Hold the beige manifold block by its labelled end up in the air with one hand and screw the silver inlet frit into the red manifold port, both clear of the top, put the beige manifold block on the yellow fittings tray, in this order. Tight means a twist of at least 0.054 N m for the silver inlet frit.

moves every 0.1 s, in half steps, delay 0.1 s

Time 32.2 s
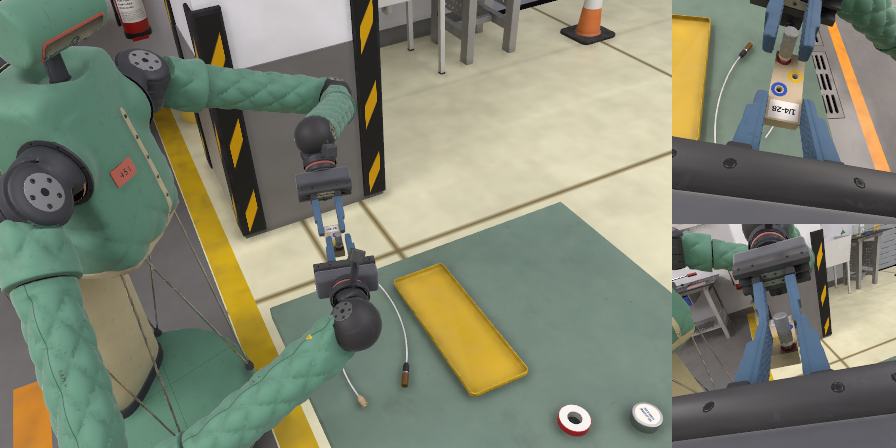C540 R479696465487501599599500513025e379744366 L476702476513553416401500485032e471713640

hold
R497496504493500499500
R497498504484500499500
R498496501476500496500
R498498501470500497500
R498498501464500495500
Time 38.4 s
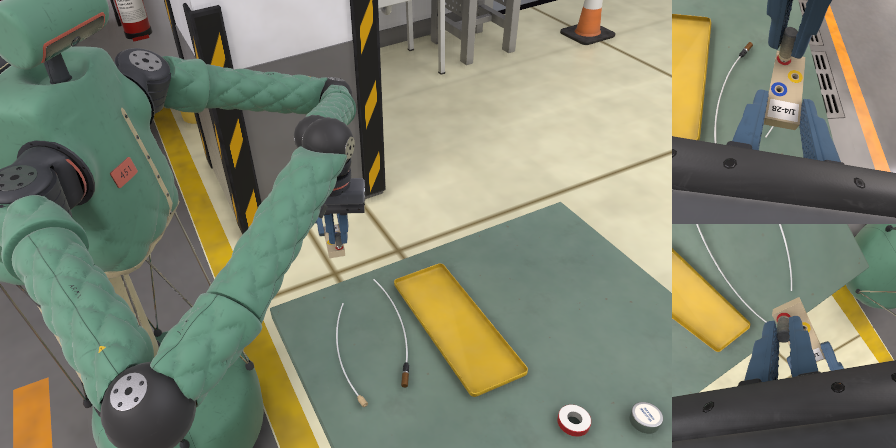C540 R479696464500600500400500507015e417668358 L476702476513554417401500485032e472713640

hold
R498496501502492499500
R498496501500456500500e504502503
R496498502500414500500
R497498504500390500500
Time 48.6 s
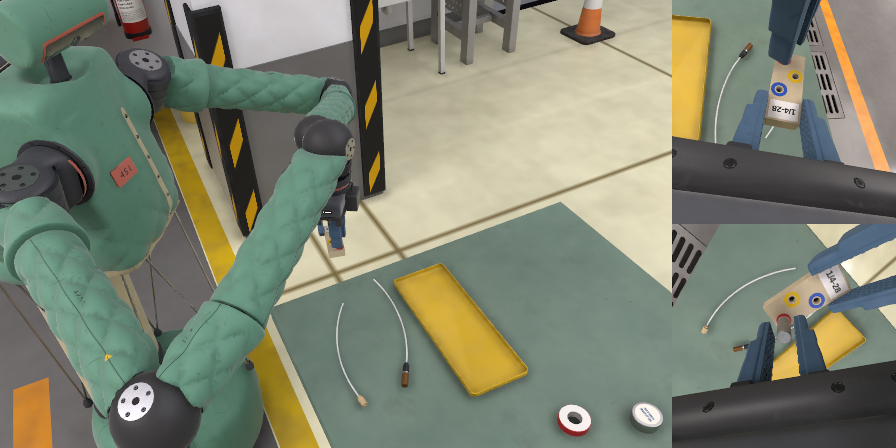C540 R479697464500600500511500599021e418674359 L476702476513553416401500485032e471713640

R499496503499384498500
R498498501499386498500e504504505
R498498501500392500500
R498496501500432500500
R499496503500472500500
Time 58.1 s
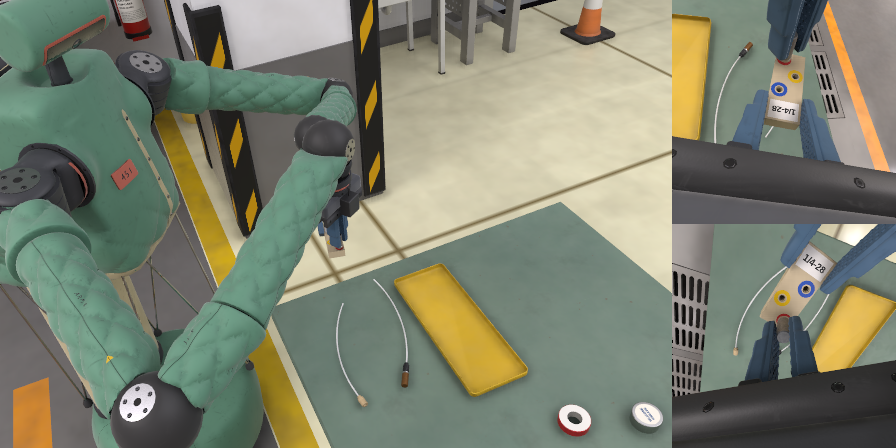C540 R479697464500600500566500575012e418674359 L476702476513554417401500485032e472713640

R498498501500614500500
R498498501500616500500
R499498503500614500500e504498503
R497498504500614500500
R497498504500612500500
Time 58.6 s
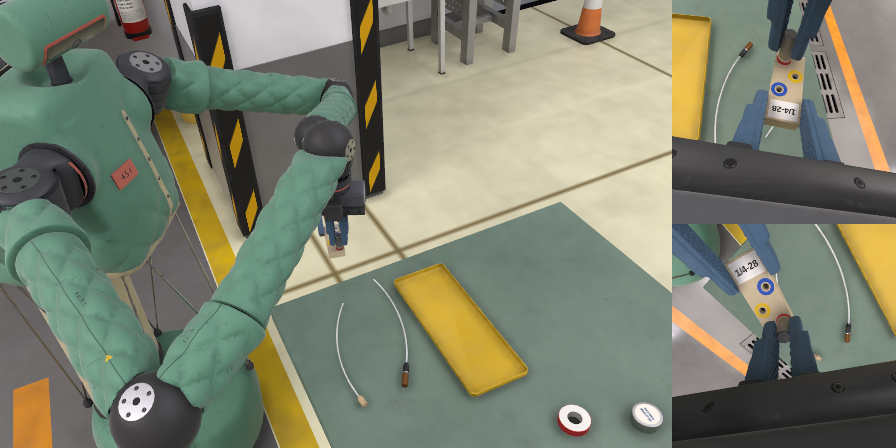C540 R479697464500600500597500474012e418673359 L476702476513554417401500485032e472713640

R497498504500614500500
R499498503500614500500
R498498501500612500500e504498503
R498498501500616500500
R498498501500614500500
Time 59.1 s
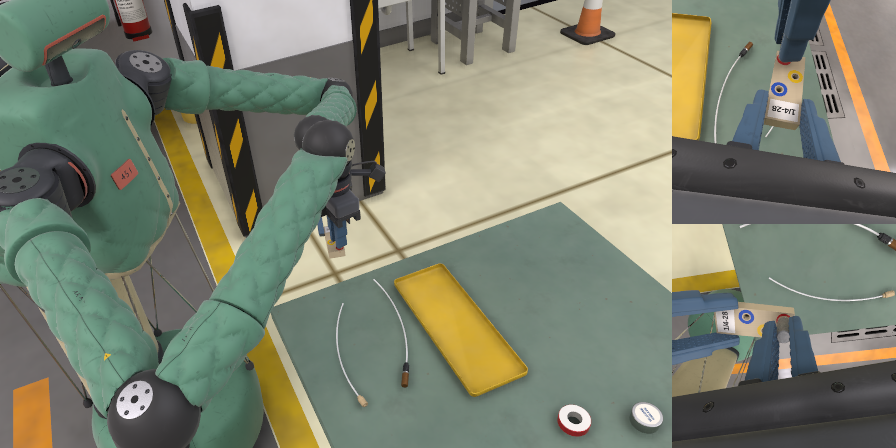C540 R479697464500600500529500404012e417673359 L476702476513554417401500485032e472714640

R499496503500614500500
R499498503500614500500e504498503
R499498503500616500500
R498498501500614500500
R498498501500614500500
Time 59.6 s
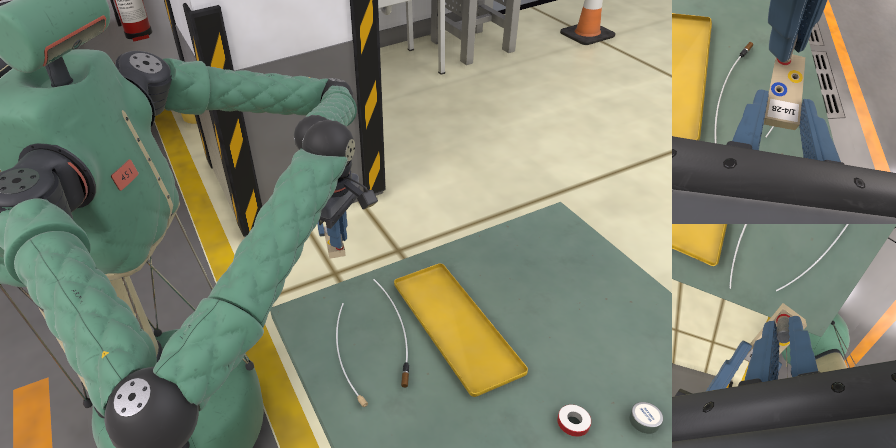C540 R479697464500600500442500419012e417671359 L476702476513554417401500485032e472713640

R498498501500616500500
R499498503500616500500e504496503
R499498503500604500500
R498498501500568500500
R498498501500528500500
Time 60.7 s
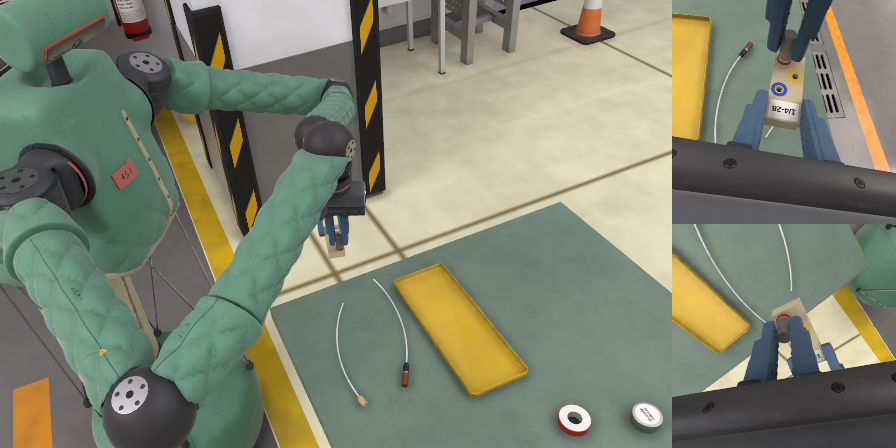C540 R479697464500600500400500508022e417670358 L476702476513553416401500485032e472713640

R496496502500492500500
R498496501499454498500
R498498501499412498500
R498498501500390500500
R497498504500388500500e504504503
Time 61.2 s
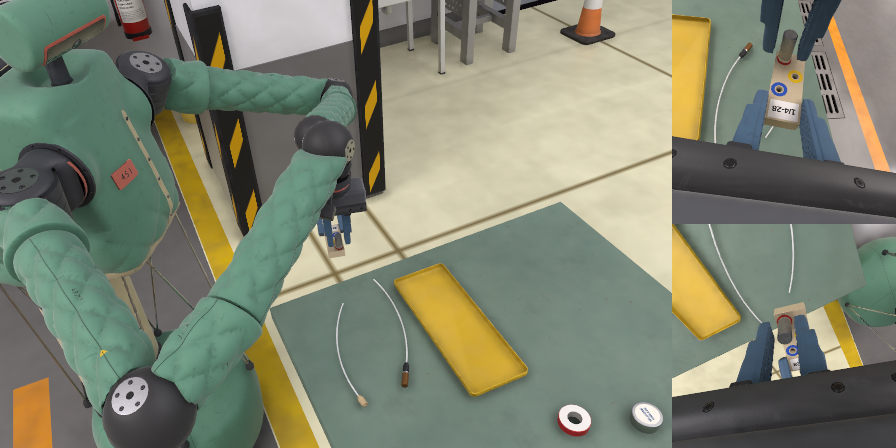C540 R479697464500600500406500467022e417671359 L476702476513553416401500485032e472713640

R497498504500386500500
R496496502500384500500
R498498501500386500500
R498496501500384500500
R499498503500384500500
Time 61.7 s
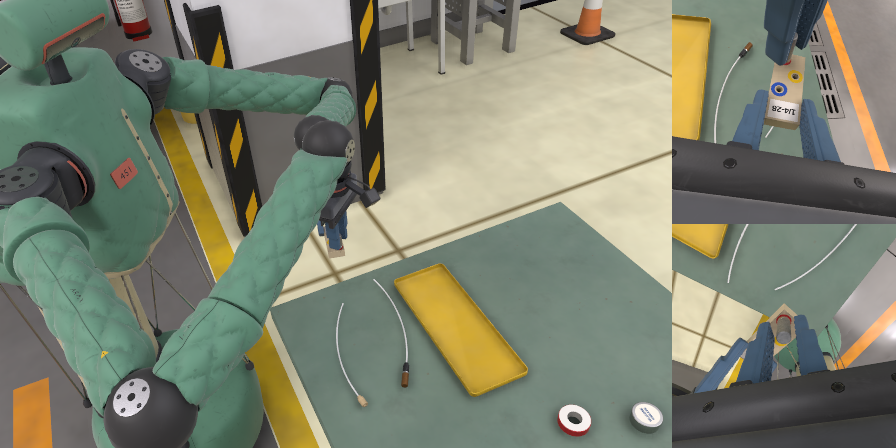C540 R479697464500600500468500405022e417671359 L476702476513553416401500485032e472713640

R499496503500386500500
R498496501501388497500e501506502
R498496501501388497500
R496498502500388500500
R497498504500384500500
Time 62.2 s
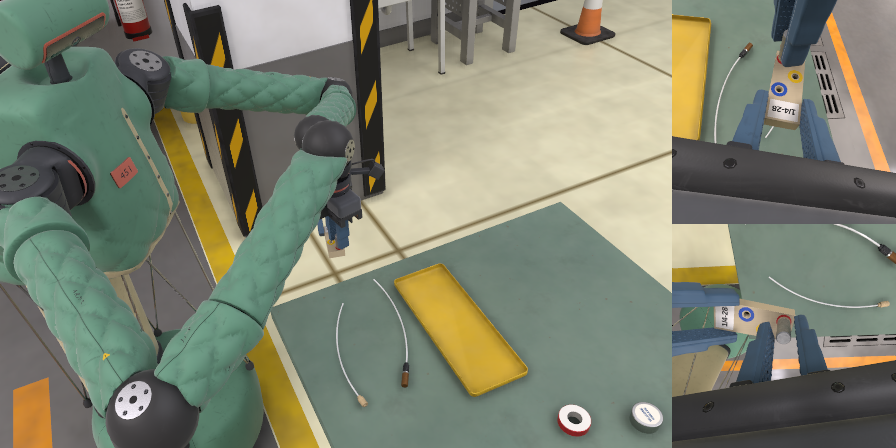C540 R479697464500600500564500423022e417673359 L476702476513553416401500485032e471713640

R499498503500386500500
R498498501500386500500
R498496501500384500500
R498496501499386498500e503504501
R498496501499386498500
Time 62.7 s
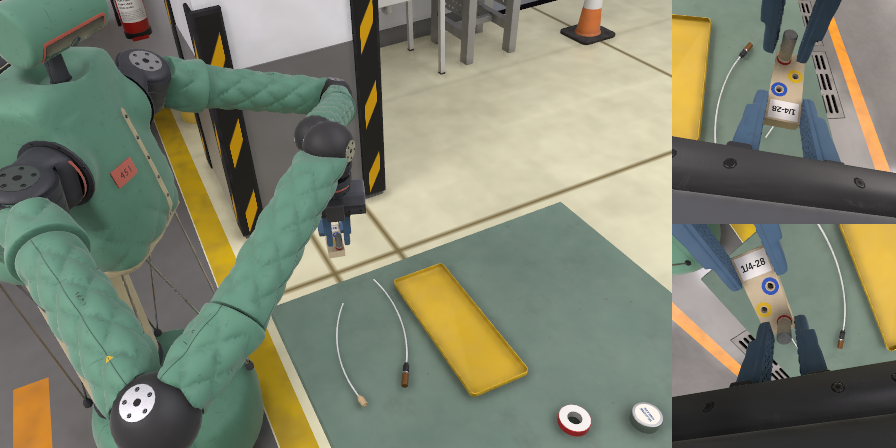C540 R479697464500600500597500525022e418674359 L476702476513553416401500485032e472713640

R498496501500388500500
R499496503500388500500
R499498503500386500500
R496498502500386500500
R498498501500384500500e504504505
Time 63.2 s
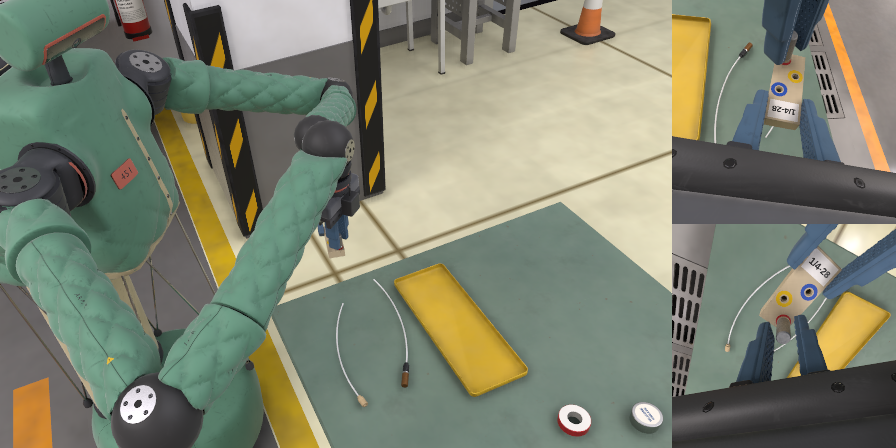C540 R479697464500600500540500591022e418676360 L476702476513553416401500485032e472713640

R498498501500386500500
R498496501500386500500
R496496502500384500500
R498498501499392498500
R499498503499430498500
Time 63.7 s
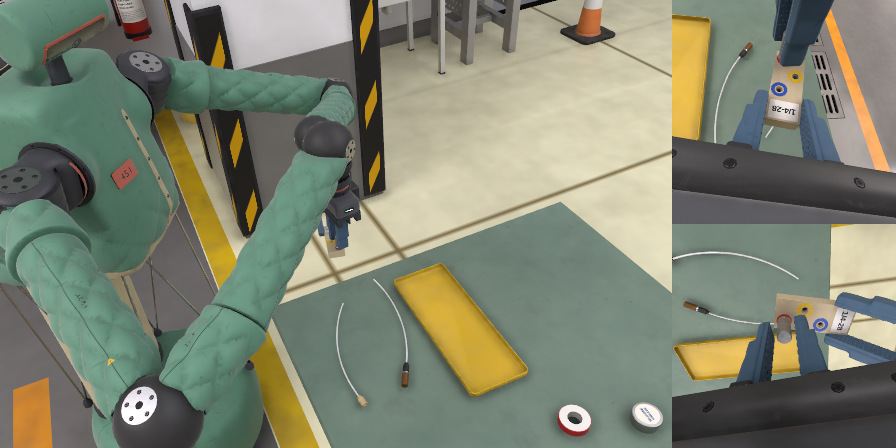C540 R479697464500600500435499576022e418677360 L476702476513553416401500485032e472713640

hold
hold
R496496502500500500478
hold
hold
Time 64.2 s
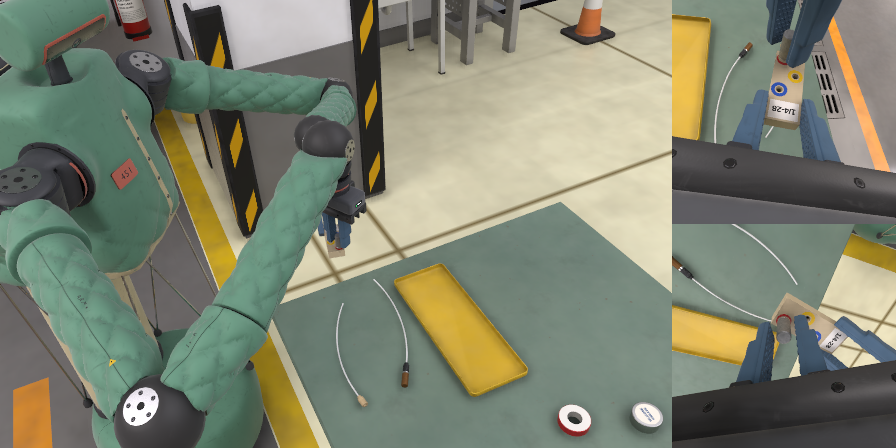C540 R479697464500600500420500561022e418677360 L476702476513553416401500485032e472713640

R498498501
R498498501500508500500
R498498501500546500500e504498503
R498498501500586500500
R498498501500608500500
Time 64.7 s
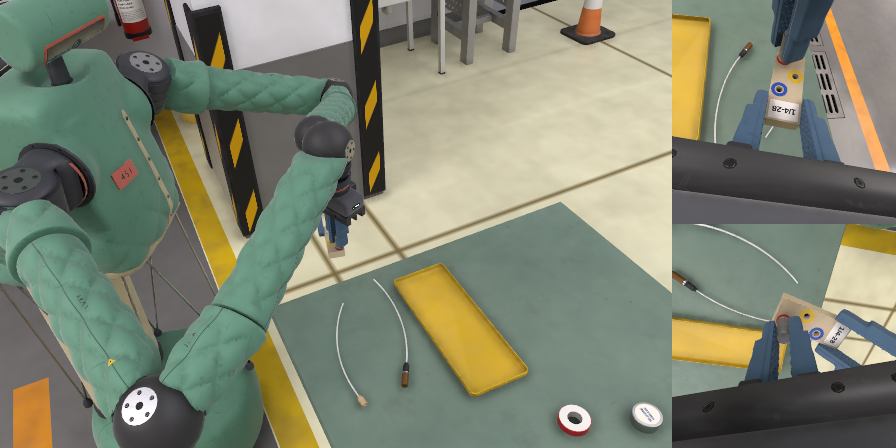C540 R479698464500600500442500582012e418676360 L476702476513553416401500485032e472714640

R499496503500614500500
R499498503500614500500
R499498503500616500500e504496505
R498498501500614500500
R496496502500614500500
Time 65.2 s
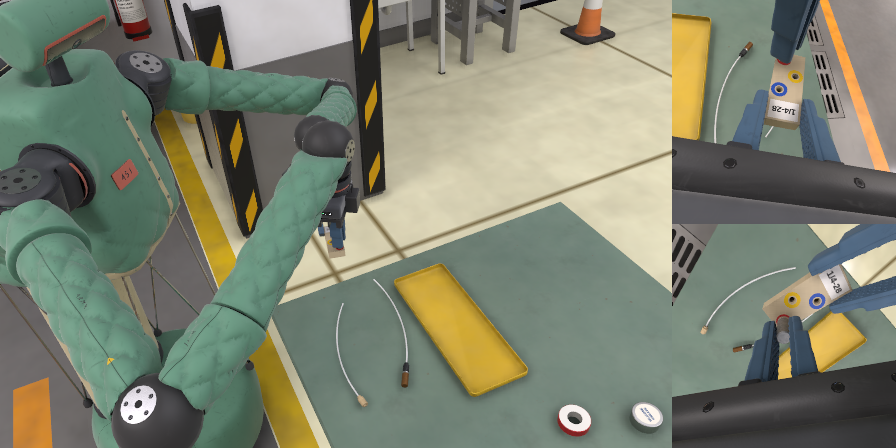C540 R479697464500600500540500592012e418675359 L476702476513554417401500485032e472713640

R496498502500614500500
R499498503501612502500
R499498503501612502500e504500503
R498498501500612500500
R496496502500614500500
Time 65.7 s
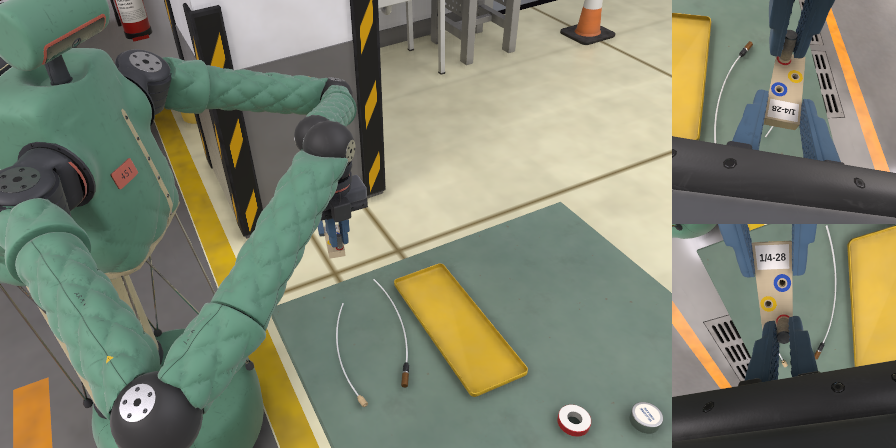C540 R479697464500600500597500525012e418675359 L476702476513554417401500485032e472713640

R496498502500614500500
R499498503500614500500e503498501
R499498503500614500500
R499498503500612500500
R499498503500616500500
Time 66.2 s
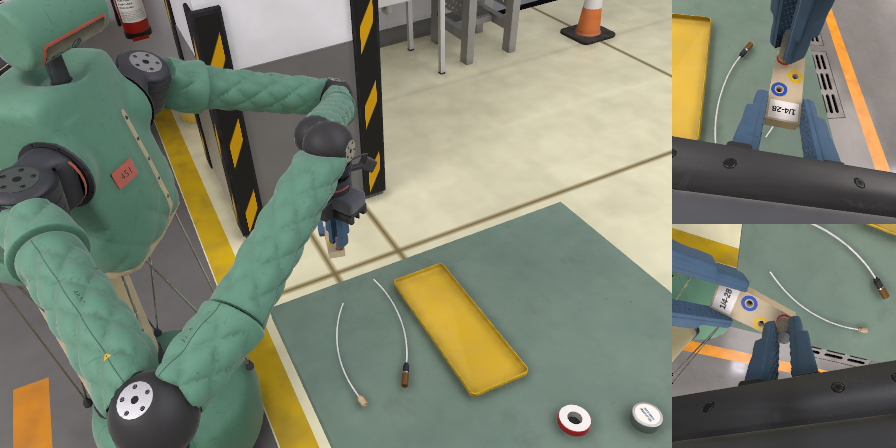C540 R479698464500600500572500431012e418673359 L476702476513554417401500485032e472713640

R498498501500614500500
R496498502500614500500
R496498502500616500500e500496500
R499498503500614500500
R499496503500616500500
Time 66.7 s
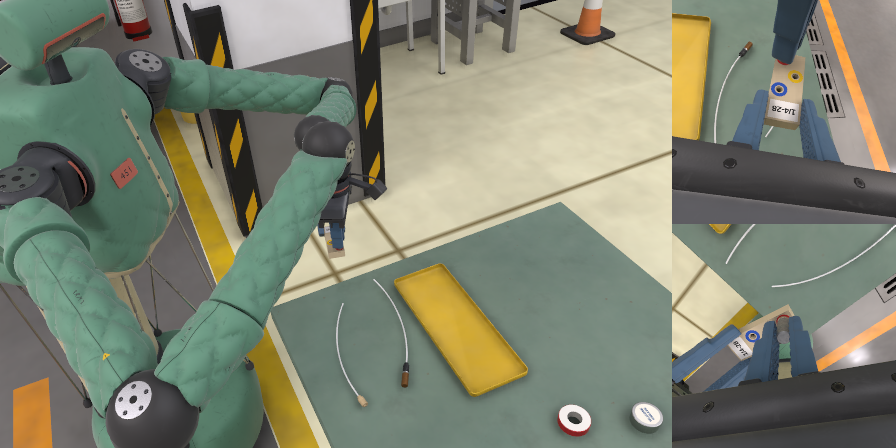C540 R479698464500600500479500402012e417672359 L476702476513554417401500485032e472713640

R499500503500616500500
R498498501500614500500
R498498501500614500500e503498501
R498498501500612500500
R499498503500604500500
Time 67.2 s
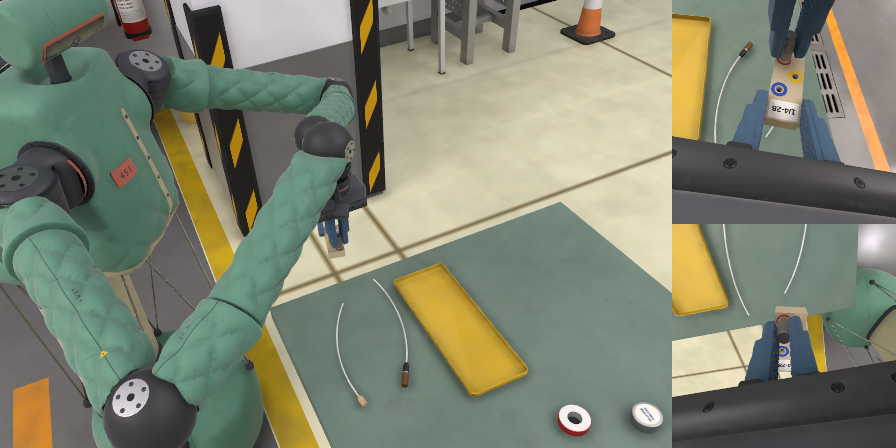C540 R479698464500600500403500476012e417671358 L476702476513554417401500485032e472713640

R499496503500570500500
R496498502500526500500
hold
hold
R499498503500500500510
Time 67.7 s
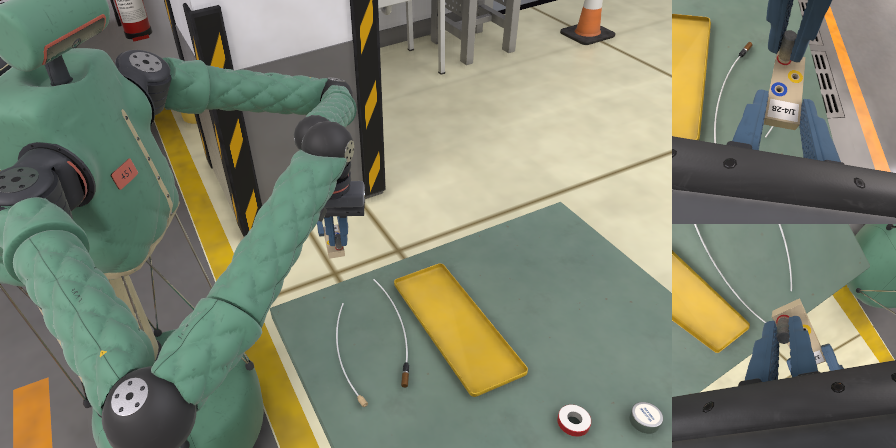C540 R479698464500600500400500507012e417670358 L476702476513554417401500485032e472713640

hold
hold
hold
R498496501500492500500
R498496501500454500500
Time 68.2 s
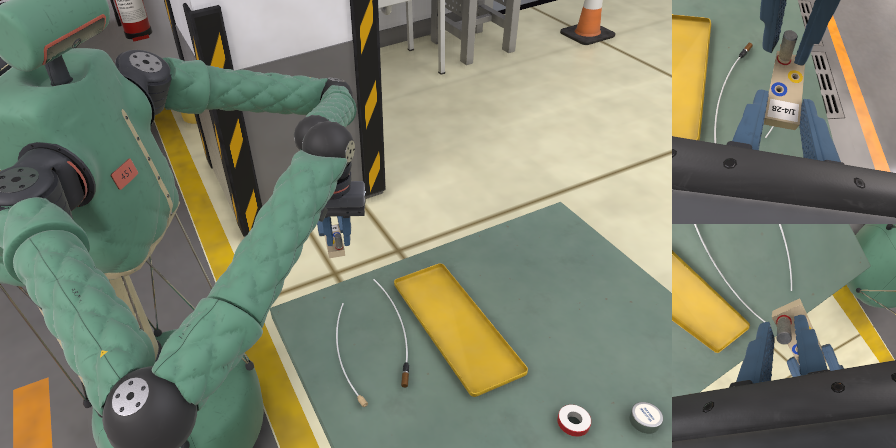C540 R479698464500600500400500507022e417671358 L476702476513553416401500485032e472713640

R498498501500412500500e504504503
R499498503500388500500
R498496501499384498500
R496496502499384498500
R496498502500384500500
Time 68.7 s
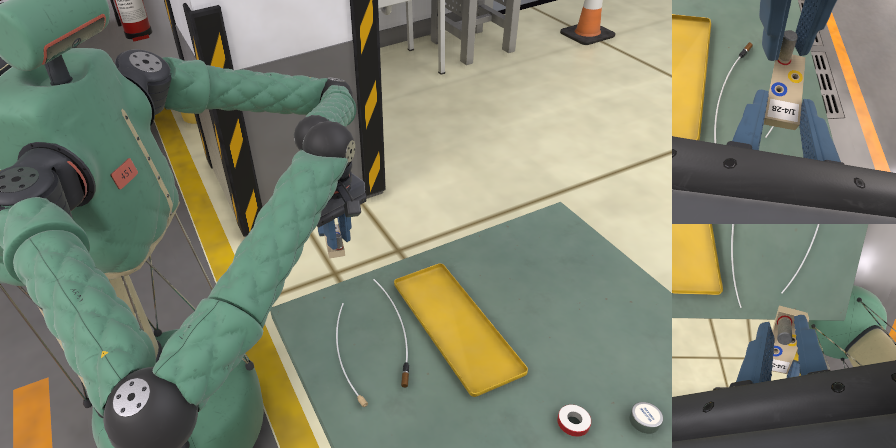C540 R479698464500600500427500432022e417671359 L476702476513553416401500485032e472713640

R499498503500384500500
R499496503500384500500e507506506
R498496501499384498500
R498496501500384500500
R496496502500384500500
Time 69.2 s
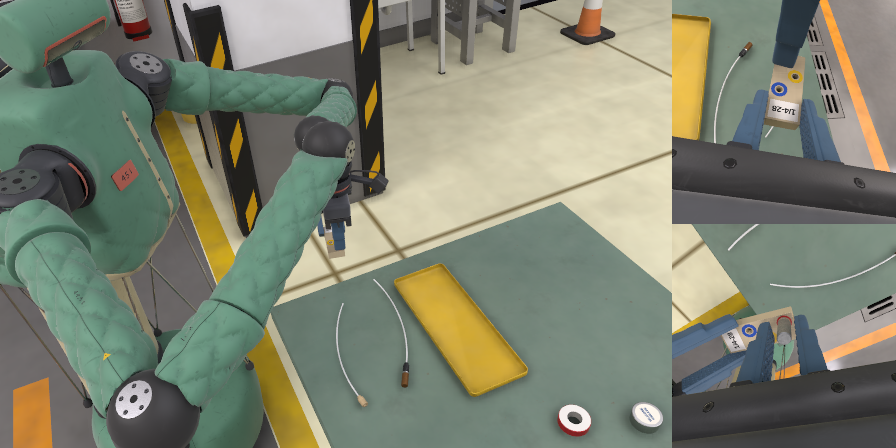C540 R479698464500600500521500402022e417672359 L476702476513553416401500485032e472714640

R497498504500382500500e504506503
R499498503502382499500
R498496501500384500500
R498498501500384500500
R498498501500382500500
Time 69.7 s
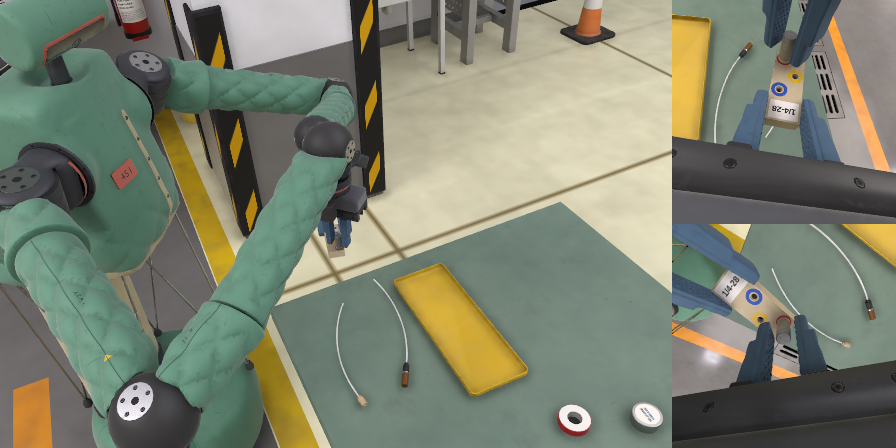C540 R479698464500600500598500478022e418674359 L476702476513553416401500485032e472713640

R499498503500382500500
R496496502500386500500e504504503
R496496502500384500500
R498496501502382499500
R499498503502382499500
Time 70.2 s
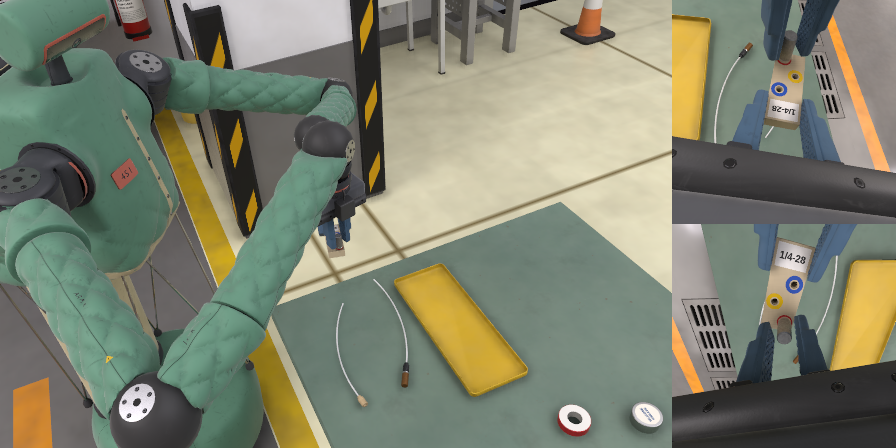C540 R479698464500600500575500566022e418674359 L476702476513553416401500485032e472713640

R498498501499382498500
R498498501499384498500e504504505
R498498501500394500500
R498496501500432500500
R499496503500472500500
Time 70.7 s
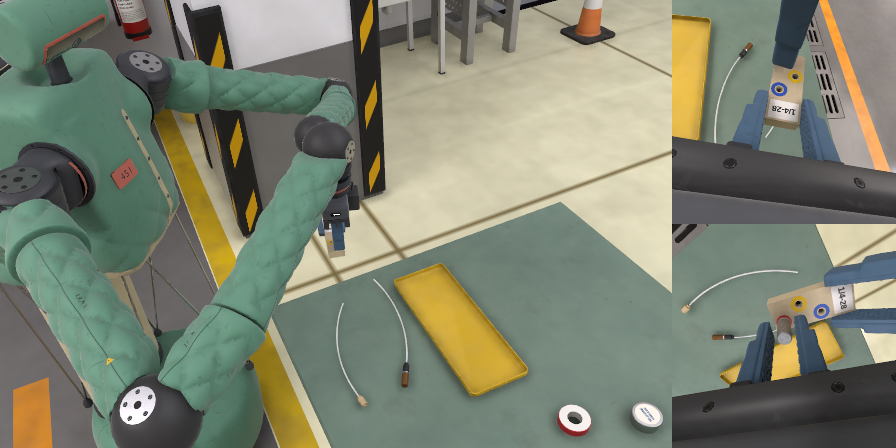C540 R479698464500600501483499599022e418676359 L476702476513553416401500485032e472713640

hold
R498498501500500500478
R496498502
hold
hold
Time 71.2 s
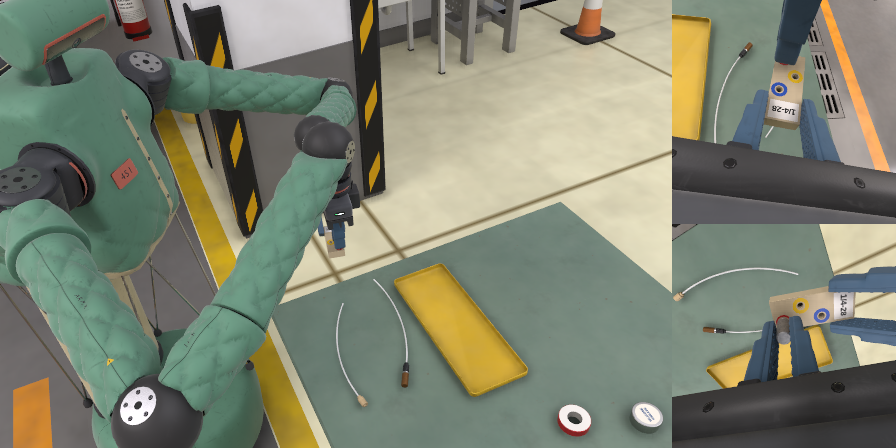C540 R479698464500600501481499598012e418676359 L476702476513553416401500485032e472713640

R498496501500508500500
R498496501500544500500
R498496501500584500500
R499498503500604500500
R499498503500610500500e504496503
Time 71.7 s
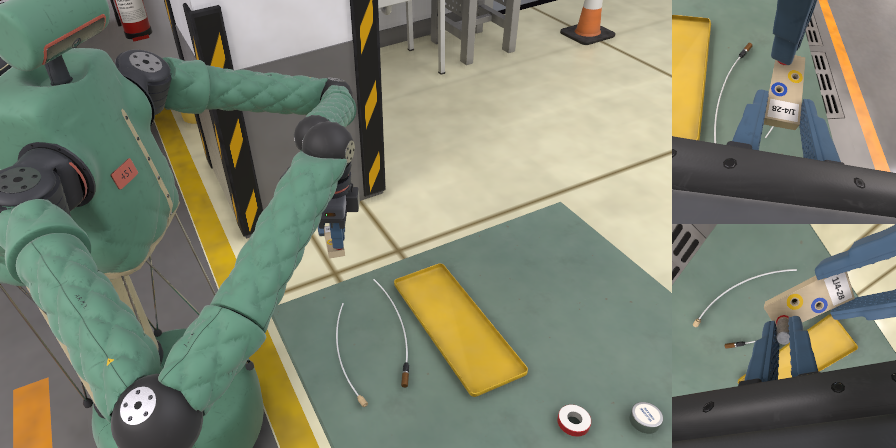C540 R479698464500600500529500596012e418676359 L476702476513553416401500485032e472713640

R499496503500610500500
R496496502500608500500
R496498502500608500500
R498498501500610500500
R499496503500608500500
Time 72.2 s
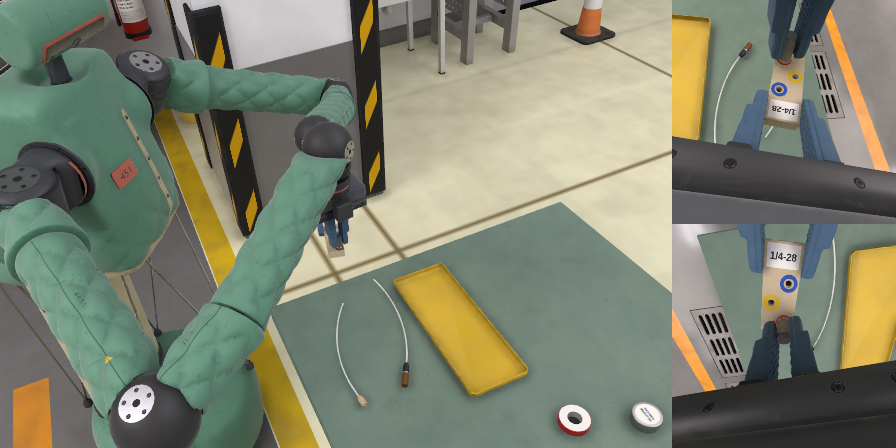C540 R479698464500600500595500530012e417675359 L476702476513553416401500485032e472713640

R499496503500610500500e503496501
R497496504500608500500
R496498502500610500500
R498498501500610500500
R498498501500608500500
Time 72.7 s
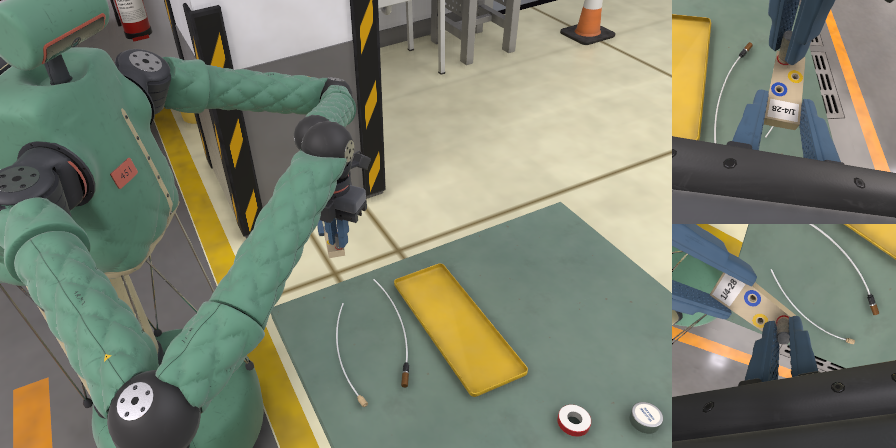C540 R479698464500600500578500437012e417674359 L476702476513553416401500485032e472713640

R499498503500608500500
R499498503500610500500e503496501
R499496503500610500500
R498496501500610500500
R498496501500608500500
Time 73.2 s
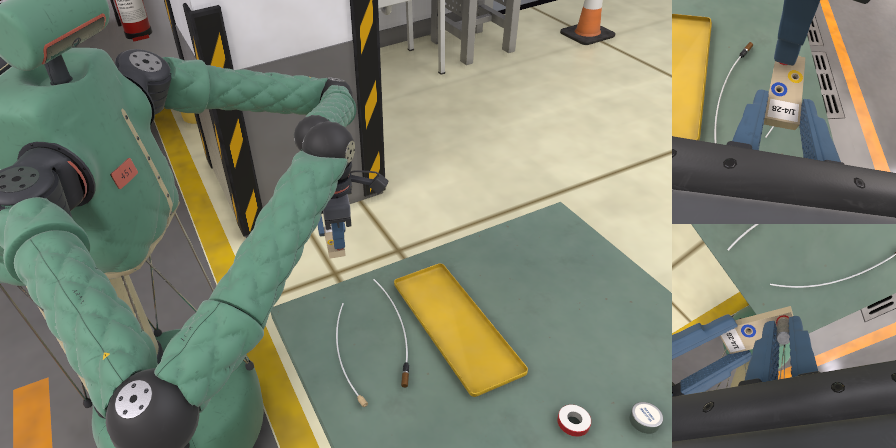C540 R479698464500600500492500400012e417672359 L476702476513554417401500485032e472713640

R498498501500608500500
R499498503500612500500
R499498503500612500500e503498501
R499496503500608500500
R498496501500604500500e504494503
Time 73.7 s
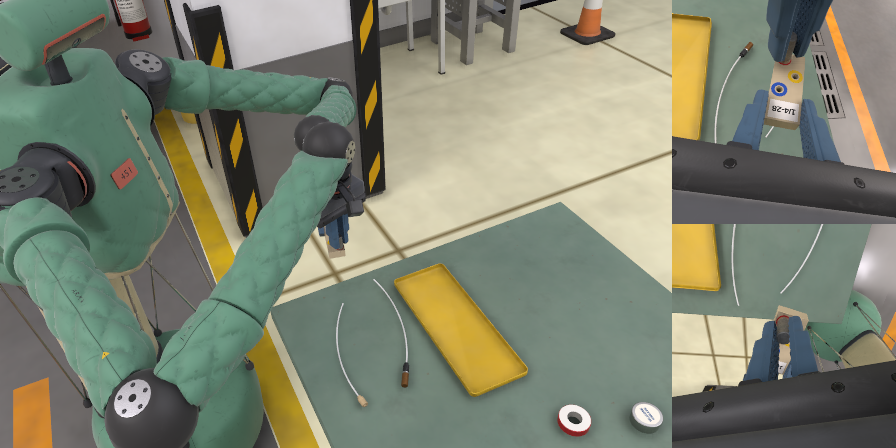C540 R479698464500600500418500442012e417672359 L476702476513554417401500485032e472713640

R498496501500590500500e499472498
R498498501500568500500e496462495
R499496503500540500500
R497498504500520500500
R498500501500512500500
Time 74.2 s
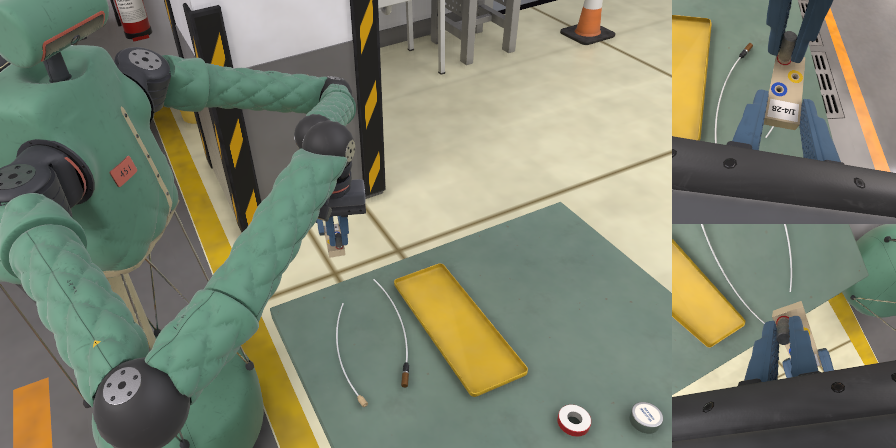C540 R479698464500600500400500499012e416665358 L476702476513554417401500485032e471712640

R500496500500510500500
R498496501500510500500
R497498504500508500500
R497496504500506500500
hold
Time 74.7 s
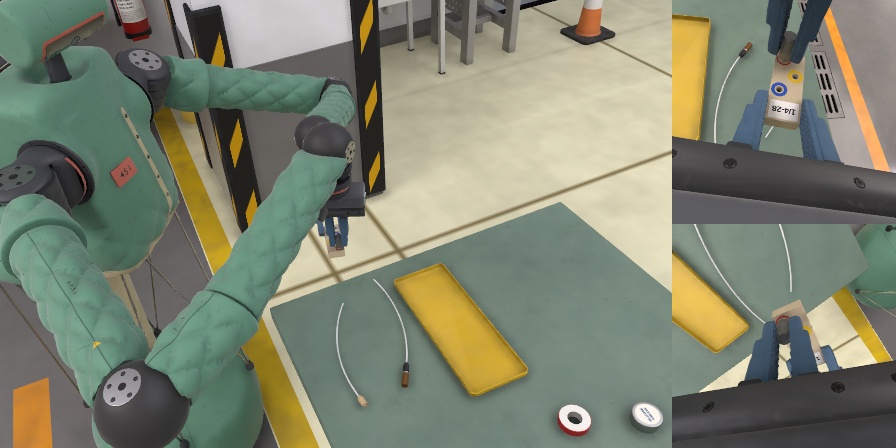C540 R479698464500600500400500507012e416665358 L476702476513553416401500485032e471713640

hold
R498498501
hold
hold
hold
R499496503500500500514
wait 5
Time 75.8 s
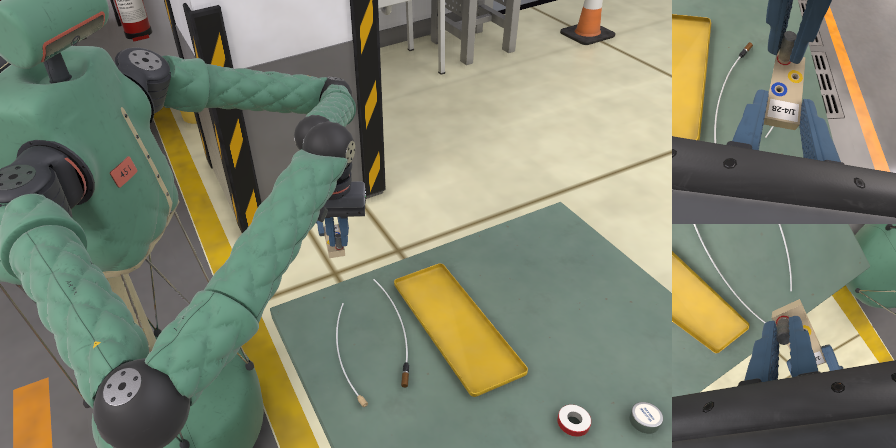C540 R479698464500600500400500507012e416665358 L476702476513553416401500485032e471713640

hold
hold
hold
R498498501
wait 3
R496474502
R499450498499500498500
R507434481498500490500
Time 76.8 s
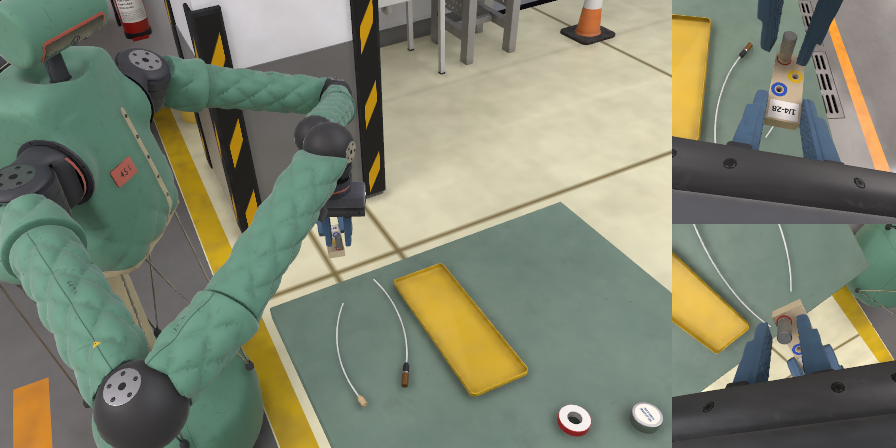C540 R479697464499600501400499507026e416665358 L476702476513553416401500485032e471713640

R516432459495500480524
R527442434493500470500
R533456420490500465500 L500498500
R538464411489502463500 L516508501500498500500
R536464412490502460500 L535520503500494500500
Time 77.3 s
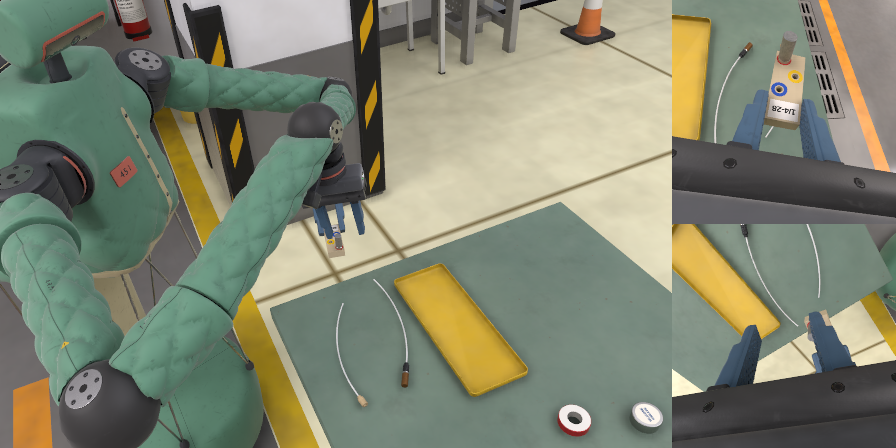C540 R485682451519598496402519507050e407658352 L476702476513553416401500485032e471713640

R537464414490500460500e432498464 L556534507500492500500
R532464418489500463500 L571542506500490500500
R527468436493500470500 L584546509500488500500
R518478458494500478500 L588548509497486499500
R509488481 L593554509499484498500
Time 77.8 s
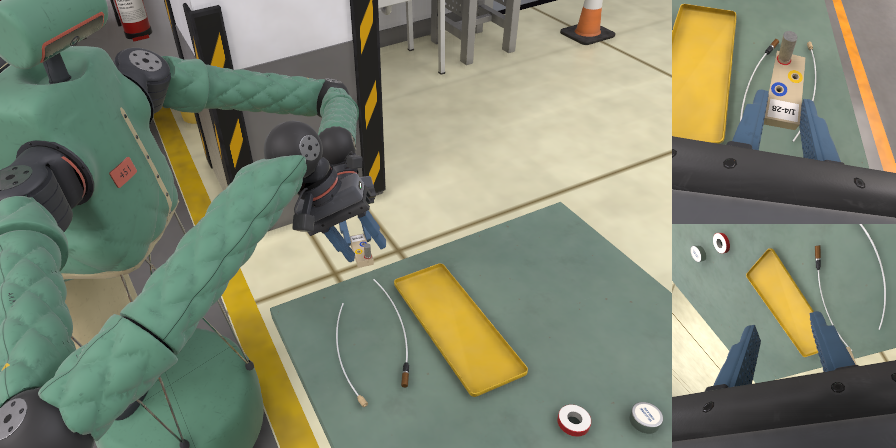C540 R494674430548587489413549505050e391658343 L491711477518554418402500478032e469715642

L593554509500486500500e490528494
R499496503 L593552509500486500500e501504493
L588552509500486500500e510482498
L577554508499488498500e518462500
L563558508499490498500e520458500
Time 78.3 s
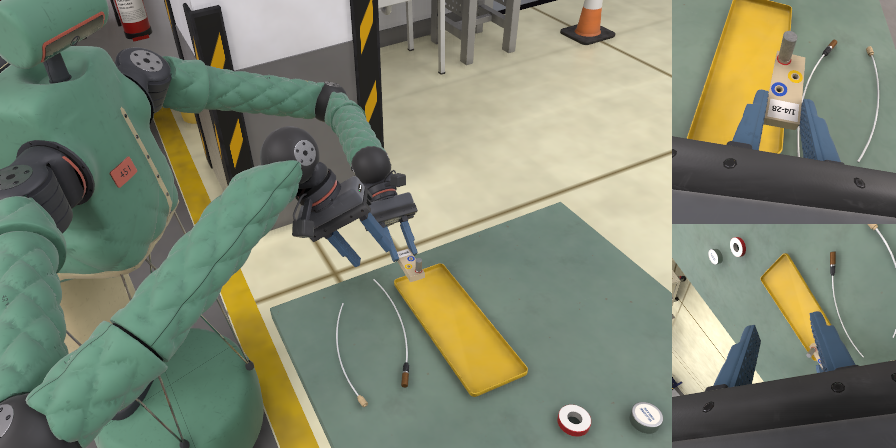C540 R495673427552585487415553504050e388658341 L515725478528554420406499466032e468717643

L538558506e515466499
L515552504500496500500e512476497
L499540503e509484496
R496496502 L496526502e508486494
L496510502
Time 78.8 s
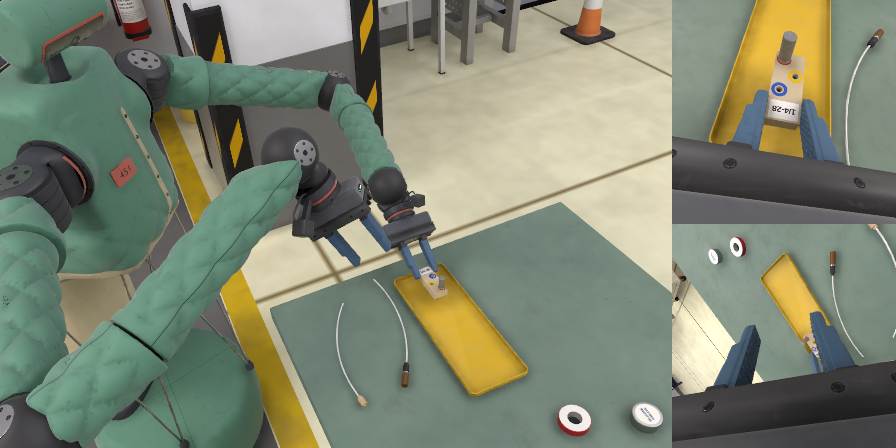C540 R495673427552585487415553504050e388658341 L524740479533553422408500461032e471709644

hold
hold
hold
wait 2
R498496505
hold
